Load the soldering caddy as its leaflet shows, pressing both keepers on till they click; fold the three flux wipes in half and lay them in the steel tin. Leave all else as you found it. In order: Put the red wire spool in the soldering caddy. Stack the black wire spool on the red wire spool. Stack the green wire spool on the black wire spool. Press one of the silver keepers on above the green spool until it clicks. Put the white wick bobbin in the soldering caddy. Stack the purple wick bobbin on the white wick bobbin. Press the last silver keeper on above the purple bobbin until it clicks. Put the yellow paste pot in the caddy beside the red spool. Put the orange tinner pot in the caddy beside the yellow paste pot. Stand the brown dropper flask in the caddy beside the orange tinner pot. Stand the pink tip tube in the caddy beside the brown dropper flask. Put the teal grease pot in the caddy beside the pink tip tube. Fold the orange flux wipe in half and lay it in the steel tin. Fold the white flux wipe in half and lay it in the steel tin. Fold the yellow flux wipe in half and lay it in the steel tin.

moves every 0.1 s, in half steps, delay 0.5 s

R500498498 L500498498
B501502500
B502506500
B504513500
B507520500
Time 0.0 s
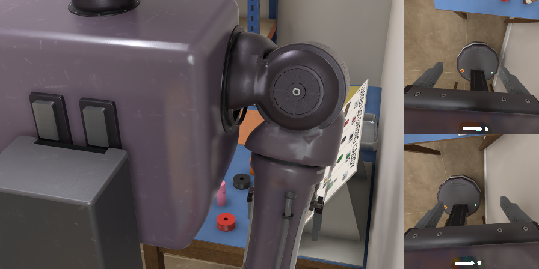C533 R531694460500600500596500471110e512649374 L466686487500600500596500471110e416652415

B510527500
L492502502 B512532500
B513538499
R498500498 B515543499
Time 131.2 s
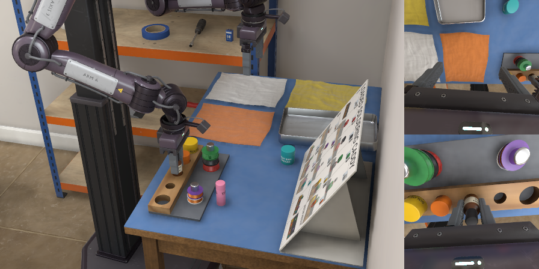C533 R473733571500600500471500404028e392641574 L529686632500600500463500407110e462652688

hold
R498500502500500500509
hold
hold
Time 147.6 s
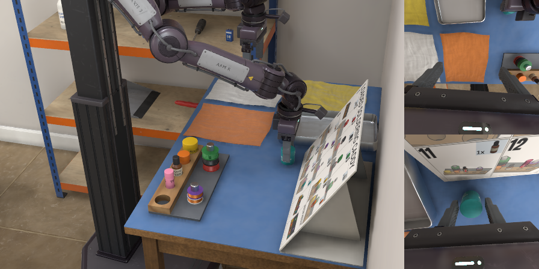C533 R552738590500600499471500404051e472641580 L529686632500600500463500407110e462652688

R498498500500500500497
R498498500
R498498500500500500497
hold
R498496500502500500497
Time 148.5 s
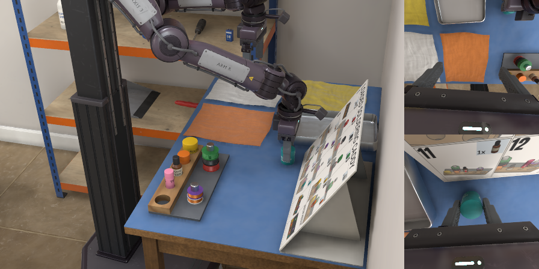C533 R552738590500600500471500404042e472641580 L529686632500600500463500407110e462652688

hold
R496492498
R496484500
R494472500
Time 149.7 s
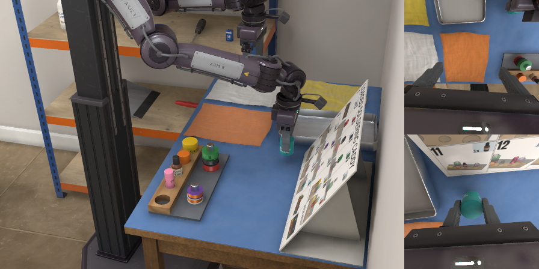C533 R550728590500600500471500404039e466644579 L529686632500600500463500407110e462652688

R446492453
R444492453
R444494451
R446494451
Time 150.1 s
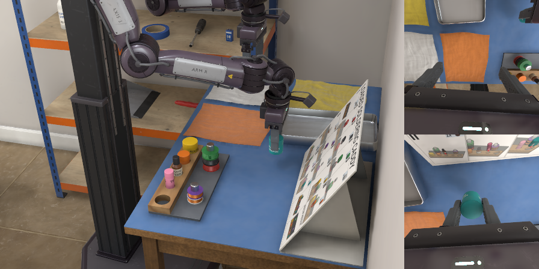C533 R540724581500600500471500404039e454649577 L529686632500600500463500407110e462652688

R446492453
R446494453
R446494451
R446492451
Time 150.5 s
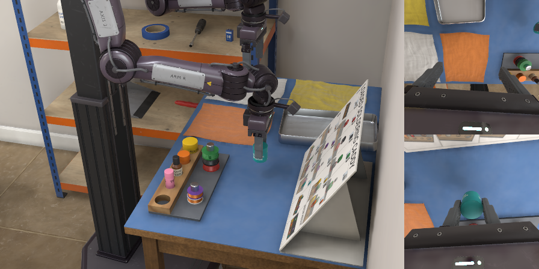C533 R528722570500600500471500404039e442652576 L529686632500600500463500407110e462652688

R446492453
R446494453e476498505
R446494453
R446492453
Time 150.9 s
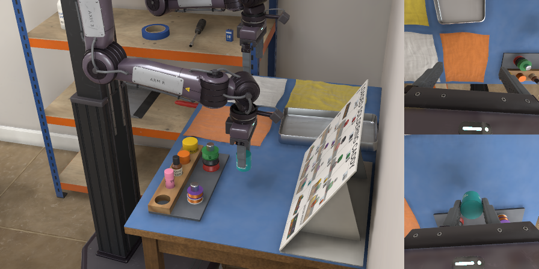C533 R517721560500600500471500404039e432653577 L529686632500600500463500407110e462652688

R446492455
R444492461
R441494471
R435496489
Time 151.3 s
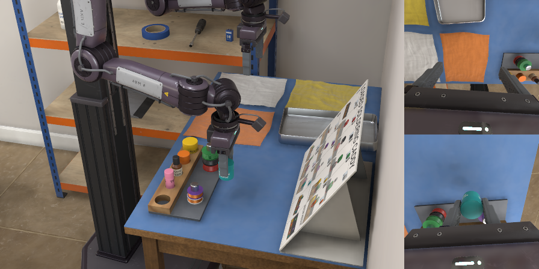C533 R505720549500600500471500404039e425652580 L529686632500600500463500407110e462652688

R430498503
R428498511
R429498513
R431502515
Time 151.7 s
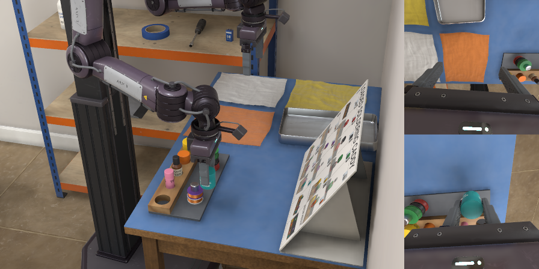C533 R493718539500600500471500404039e421652584 L529686631500600500463500407110e462652688

R435506515
R450520510
R468534508
R484542505
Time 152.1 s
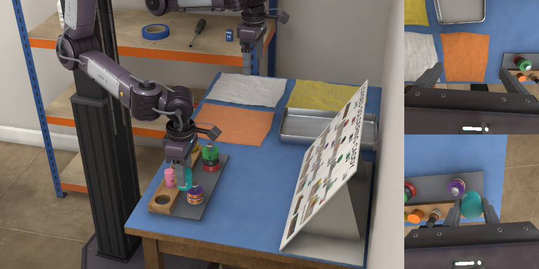C533 R477718539500600500471500404039e413650591 L529686632500600500463500407110e462652688

R494540502
R498528500
R498516502
hold
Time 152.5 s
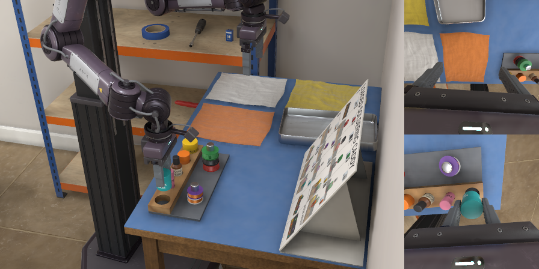C533 R465721542500600500471500404039e403645595 L529686632500600500463500407110e462652688

hold
R500498502
hold
hold
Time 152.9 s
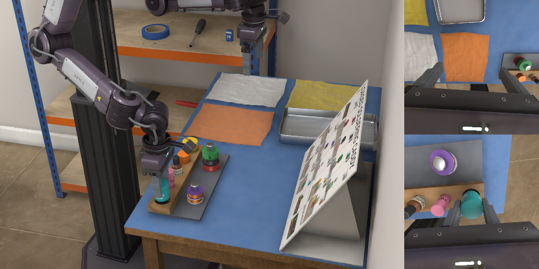C533 R464729542500600500471500404039e397644589 L529686631500600500463500407110e462652688

hold
hold
R500498504
hold
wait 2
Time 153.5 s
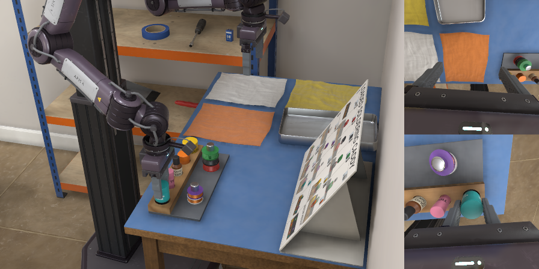C533 R464730542500600500471500404039e397644588 L529686631500600500463500407110e462652688

R498500502
R496502500
R496504500
R498504502
R500506502
R498508502
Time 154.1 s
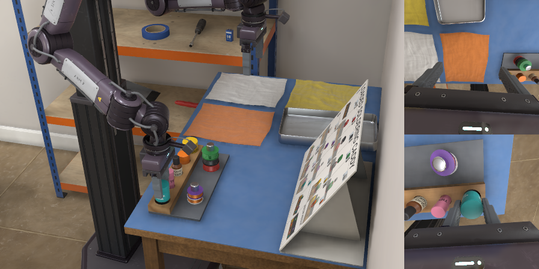C533 R464730542500600500471500404039e397644588 L529686632500600500463500407110e462652688

R498510502
R498512502
R498512502
R500512502
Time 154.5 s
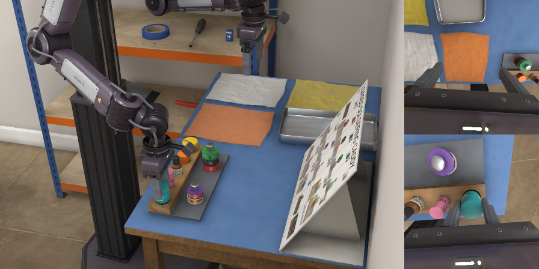C533 R464731542500600500471500404039e397644587 L529686632500600500463500407110e462652688

R500510502
R498506502
R498502502
hold
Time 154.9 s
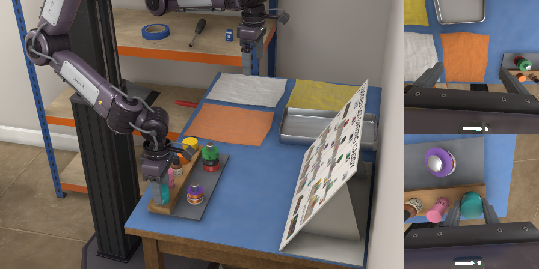C533 R464734542500600500471500404039e396644586 L529686631500600500463500407110e462652688

hold
R498500502500500500508
hold
hold
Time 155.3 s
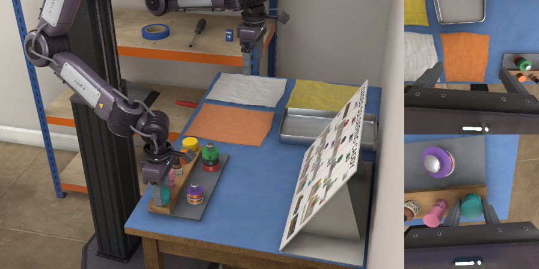C533 R464736542500600500471500404039e396644584 L529686632500600500463500407110e462652688

hold
hold
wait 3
R500490502
R500482502
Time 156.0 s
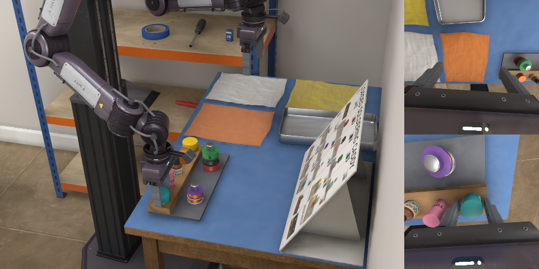C533 R464736542500600500471500404047e396644584 L529686632500600500463500407110e462652688

R498468502
R500452502
R504442504
R510440508
R525444515
R539450520
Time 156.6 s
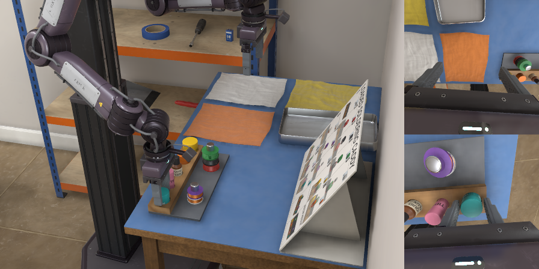C533 R464734542500600500471500404047e396644585 L529686631500600500463500407110e462652688

R545456524
R545460526
R529476517
R508492506e500498508
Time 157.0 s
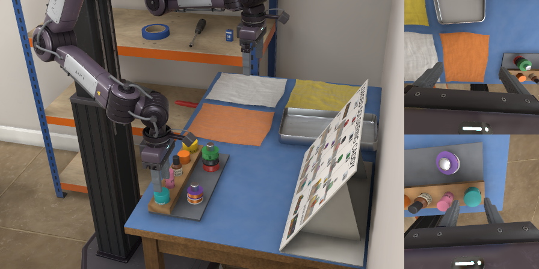C533 R464724543500600500471500404047e400644594 L529686631500600500463500407110e462652688

Re490494508
hold
Re488496505
R506492506500500498503
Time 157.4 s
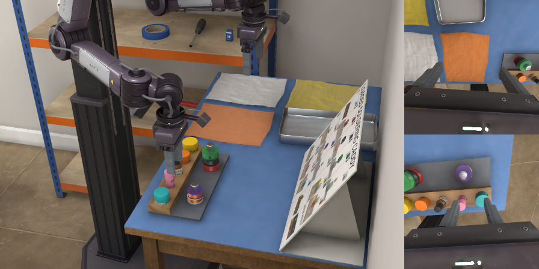C533 R475712548500600500471500404047e408646599 L529686632500600500463500407110e462652688

R527476517
R543464524
R543464522
R533470516
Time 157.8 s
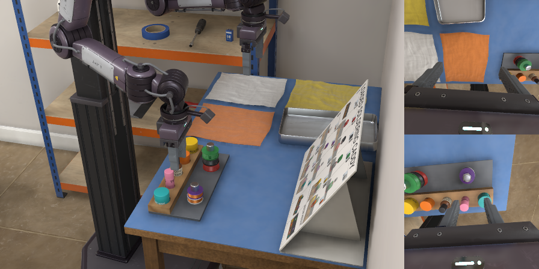C533 R476712548500600500471500404047e407646601 L529686632500600500463500407110e462652688

R521480511
R512488507
hold
hold
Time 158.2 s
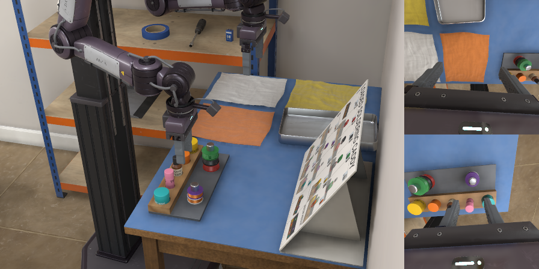C533 R481707551500600500471501404049e408646601 L529686632500600500463500407110e462652688

R498498502
hold
B501500502
B503501512
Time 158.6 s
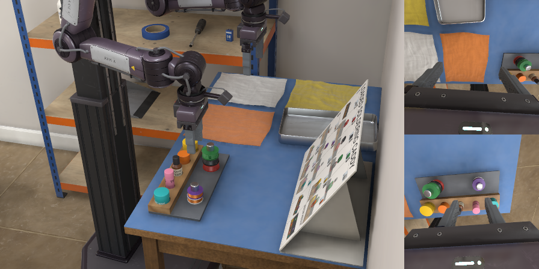C533 R487703553500600500471500404050e410647599 L529686632500600500463500407110e462652688

B507502528
B510503545
B513504557
B514505564
B515505566
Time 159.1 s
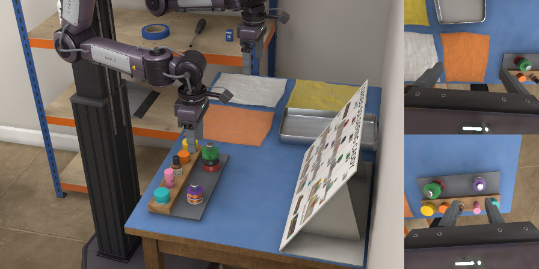C533 R487702554501600500472501404050e410647599 L529686632500600500464500407110e462652688

B514505564
B512504557
B510503546
B507502532
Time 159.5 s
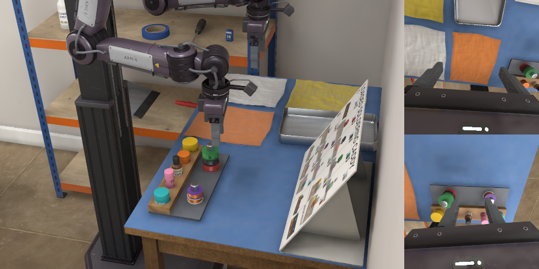C533 R504702562500600501486501401050e420647596 L534686645500600500478500403110e460652690

B503501516
hold
hold
hold
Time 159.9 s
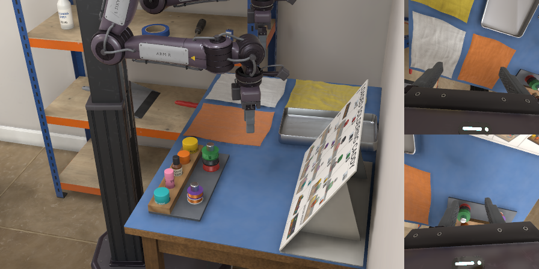C533 R524702576500600500505500400050e435647594 L538686664500600500496500400110e456652694

hold
hold
hold
hold
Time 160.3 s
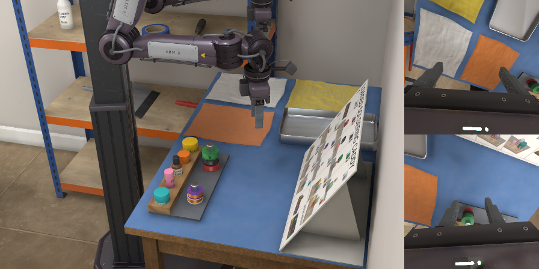C533 R528702580500600500509500400050e439647593 L538686668500600500501500400110e454652695

hold
hold
R498506500e502508500 L498506500e502506500
R498520500e502522500 L498520500e502522500
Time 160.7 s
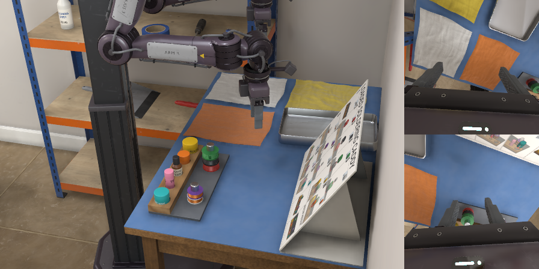C533 R528702580500600501509501400050e439647593 L538686668500600500500500400110e455652695

R500536500e502536498 L498536502e502536500
R498546502e502542496 L498546502e500542500
R498548502e502542496 L498548500e500542500
R498544500e500542498 L498544500e502540500
